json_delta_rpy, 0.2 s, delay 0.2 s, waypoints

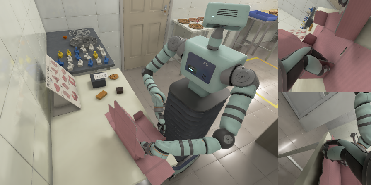R 361 30 21, 33 4 -94, 21 97 11, 0, tips 28 65 79, 26 92 102, 4 34 54. L 539 115 25, 19 1 -98, -2 100 0, 0, tips 11 -32 103, 17 -41 104, 6 -41 104. Base. Camera 830 433 871, -44 -60 -67, -83 56 5

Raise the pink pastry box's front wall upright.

{"right": {"position": {"x": 10.1, "y": 0.1, "z": 14.0}, "rotation": {"roll": 0.4, "pitch": -2.5, "yaw": -1.0}, "thumb": {"thumb_x": 0.0, "thumb_y": -0.1, "thumb_z": 0.3}, "index": {"index_x": -9.0, "index_y": 3.0, "index_z": -1.0}, "middle": {"middle_x": 0.0, "middle_y": -0.4, "middle_z": 0.2}}, "left": {"position": {"x": -0.4, "y": 2.2, "z": -13.2}, "rotation": {"roll": 0.1, "pitch": 0.5, "yaw": 0.1}, "thumb": {"thumb_x": 5.3, "thumb_y": -28.8, "thumb_z": -14.9}, "index": {"index_x": -1.5, "index_y": 15.0, "index_z": -8.4}, "middle": {"middle_x": -1.8, "middle_y": 10.3, "middle_z": -4.7}}, "base": {"forward": 0.1, "left": 0.2, "turn_left": 0.0}}
